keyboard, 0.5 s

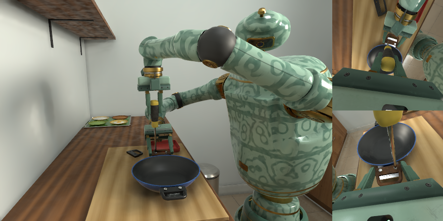R -23 313 786, 13 57 -81, -99 1 -16, 71. L -44 148 773, 1 100 3, 98 -2 21, 29. Base. Camera 384, 0 19 98, 100 1 0

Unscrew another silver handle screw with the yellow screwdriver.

R> x10 L> d4 w3 k1 q62 l1 x29
